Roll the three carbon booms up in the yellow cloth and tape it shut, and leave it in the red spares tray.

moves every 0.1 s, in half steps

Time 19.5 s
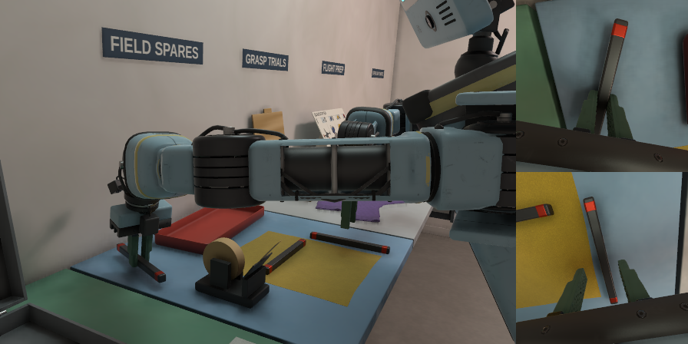C512 R554587501501600500544500590046e599524563 L435590457489598513577500564015e487529388

R510562502 L500386500500514500500
R504546498 L509394500500524500500e499446489
R500536500 L522402505499528498500e500450491
R500524500500500500463e499506498 L547422510499532498500e497460481
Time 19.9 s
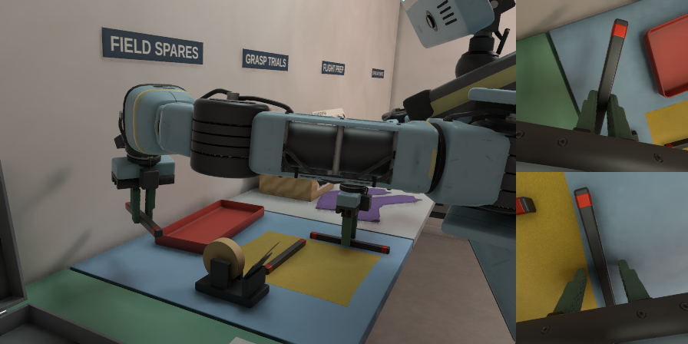C512 R555597501501600500544500590045e600530563 L439568458491598515587500550015e486517386

L580456517500532500500e499476471
R500500500 L598480518502532499500e498488470
L605496519501532497500e498498479
L606500521499532498490e500496487
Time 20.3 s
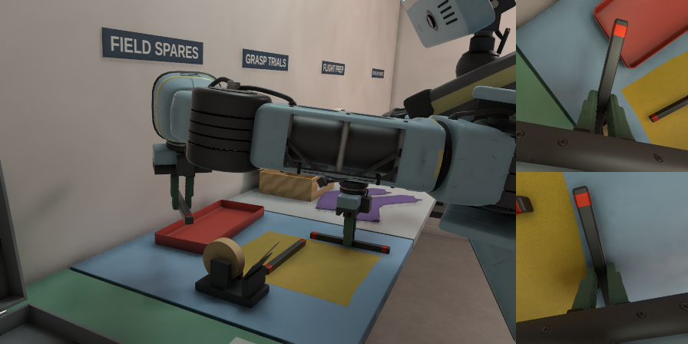C512 R555597501501600500544500590015e600530563 L460564462495598517596500528015e486514380

L606502521500532500500
R500494500 L608500520502532499500
R500480500 L608500520501532497500
R500456500 L608500520499534498500
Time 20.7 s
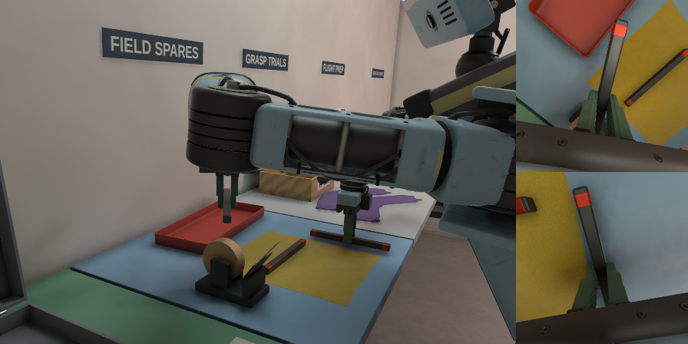C512 R555594501501600500544500590015e600529563 L483564467499598518600500504015e486514380

R500436500 L608500520499534498500e503490523
R500442500 L605498519500532500500
R500470500 L605498519502532499500
L607504519499532498500
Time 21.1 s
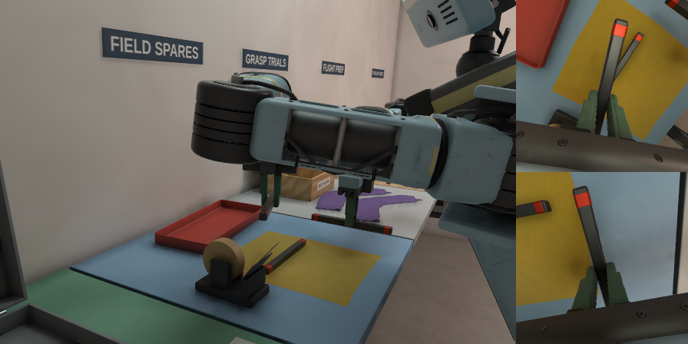C512 R555585501501600500544500590015e600523563 L503564471502598518598501482015e486512386

L605506519499532498500
L591526518499532498500
L568560511502532499500e504526531
L540588505502528499500
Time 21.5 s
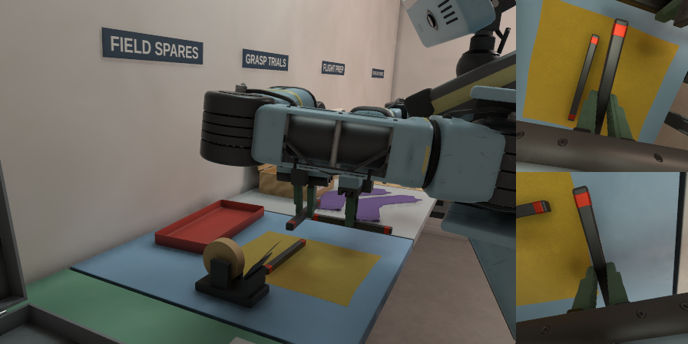C512 R555585501501600500544500590015e600523563 L522571474507599516591500459015e488515395

L516600501502518499500
L504596500500508500500
L500576500500504500500
L500556500
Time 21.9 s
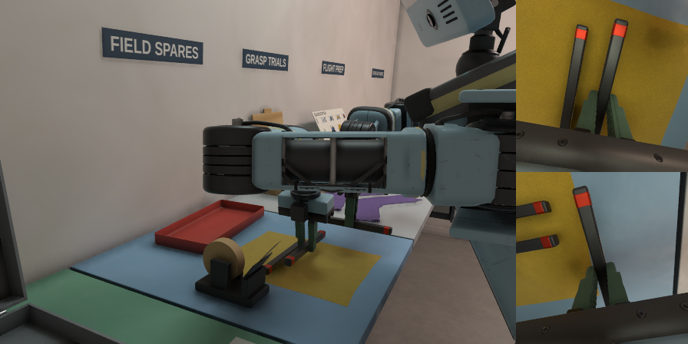C512 R555585501501600500544500590015e600523563 L524591475509598515587500451015e488527397

L500542500
L500526500500498500510
L500512500500498500509
hold
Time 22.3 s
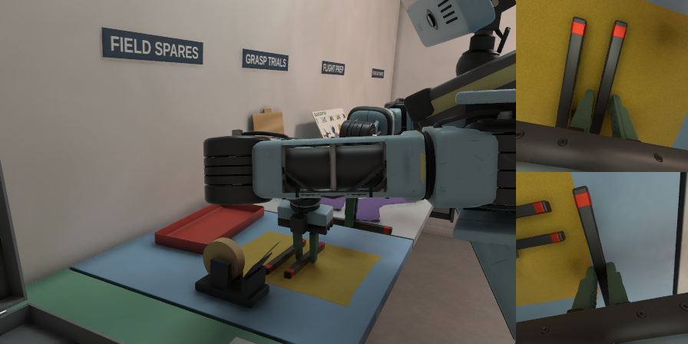C512 R555585501501600500544500590015e600523563 L524596475509598515587500451024e489530397

hold
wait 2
L499482498500496500500e497482499
L498452496498490501500
L497440495497480499500
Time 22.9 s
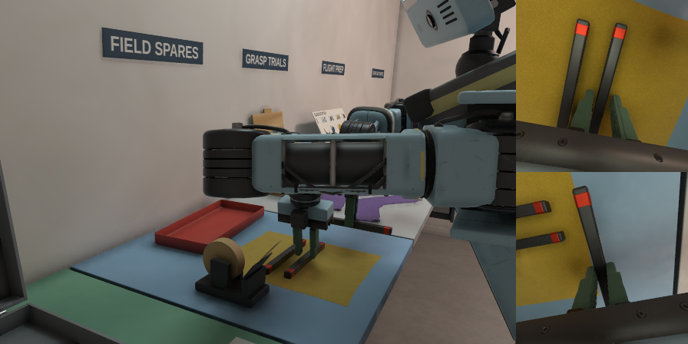C512 R555585501501600500544500590015e600523563 L524594475508598515588500453024e488527397

L498448487496472497500
L498462479495466498500
L497470472496464500500
L497476466496464500500
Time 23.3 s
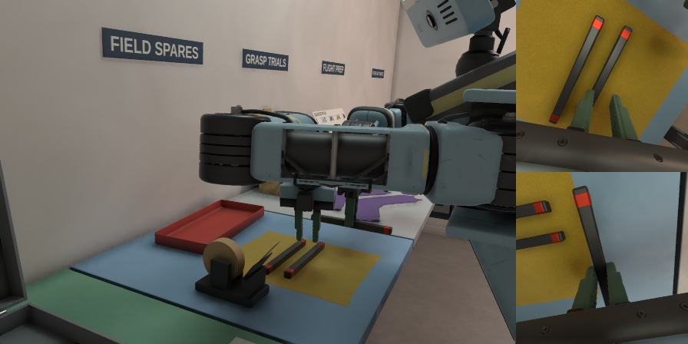C512 R555585501501600500544500590015e600523563 L523582470505599514597498477024e487522393

L498484461495464498500e494482470
L499490458495464498510e495482471
L498492456495464498500
L498494454495464498500
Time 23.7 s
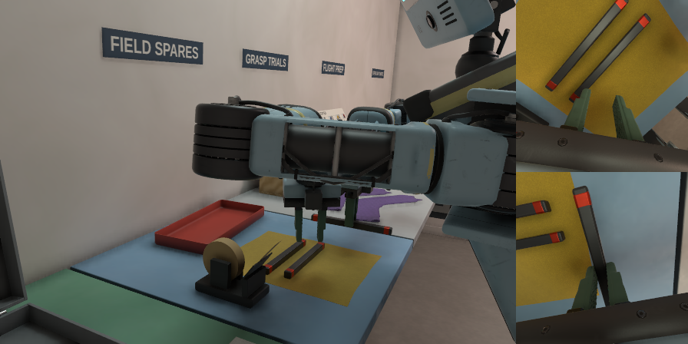C512 R555585501501600500544500590015e600524563 L523580461503599512600497504034e486519387

L497492457495464498500
L498496456495464498500
L498496456495464498500
L498494456495464498500
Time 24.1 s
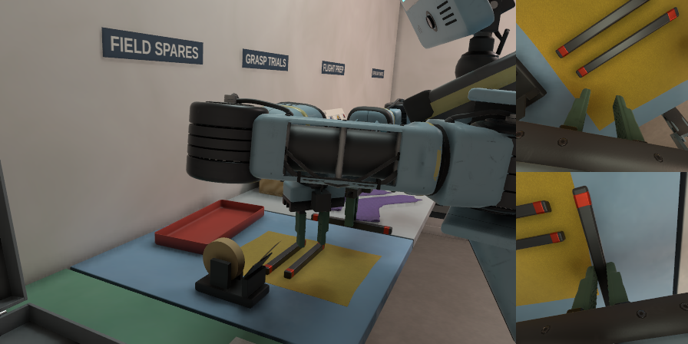C512 R555585501501600500544500590015e600523563 L523579453501599510596496528034e486518379

L497494457495464498500
L498494456495464498500
L499494458495464498500
L498494456493464499500e503488470
